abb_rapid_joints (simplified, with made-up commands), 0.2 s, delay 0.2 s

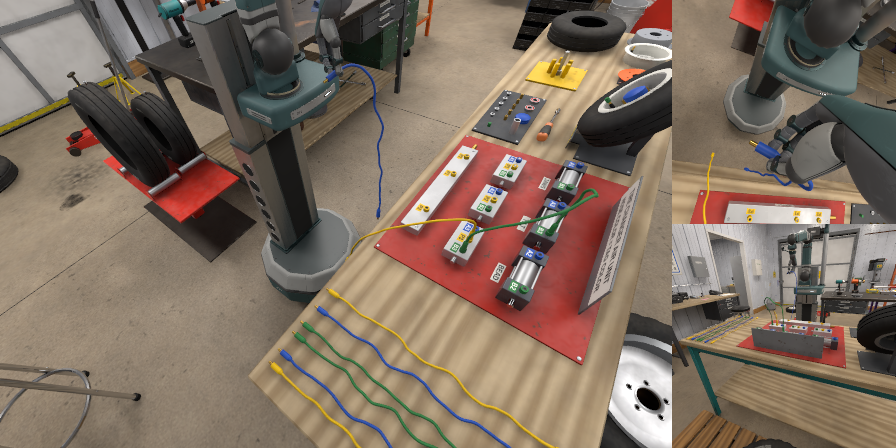R joints 8 -14 120 82 -162, 352 -65 1263, 42 -25 -87, -80 36 -49, 2, tips 15 36 124, 25 57 126, 6 49 126. Torso joints 738. Base. Camera 806 -578 1570, -45 44 -78, 77 63 -8
MoveAbsJ [7.9,-14.2,120.1,82.3,-161.9], v10, fine, tool0;
g_MoveTo 2.3;
Set_thumb [14.9,35.6,124.4];
Set_index [25.0,56.7,125.5];
Set_middle [6.3,49.0,125.8];
Set_torso [738.4];
Set_base [0.0,0.0,0.0];

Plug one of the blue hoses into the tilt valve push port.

MoveAbsJ [-2.7,-14.1,135.1,58.6,-157.1], v500, fine, tool0;
g_MoveTo 0.0;
Set_thumb [17.7,62.3,113.5];
Set_index [21.5,43.6,120.4];
Set_middle [4.6,35.2,117.8];
Set_base [0.1,0.0,0.0];
